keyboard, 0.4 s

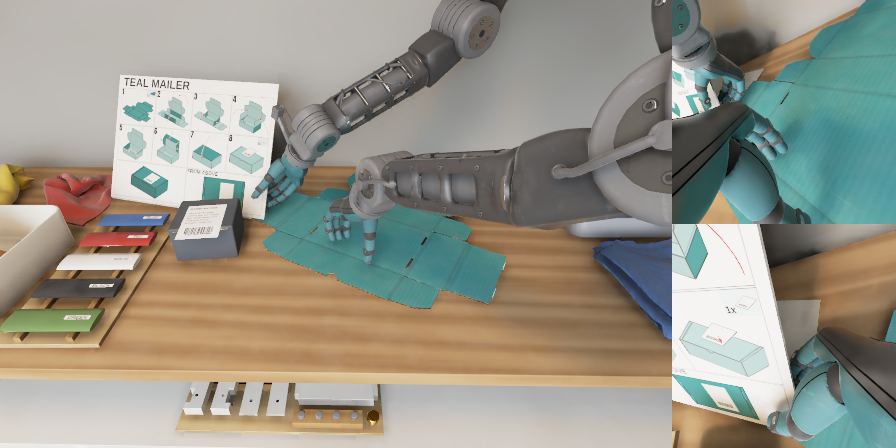R -178 420 758, -76 61 -22, 19 53 82, 21, tips 14 29 125, 21 64 125, 4 65 125, -13 65 121. L 31 440 588, -1 100 2, 49 2 -87, 69, tips 15 -5 125, 21 -89 126, 4 -90 125, -12 -90 122. Base. Camera 471, -1 55 83, 100 1 0

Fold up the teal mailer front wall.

R> a2 s1 x1 L> x1
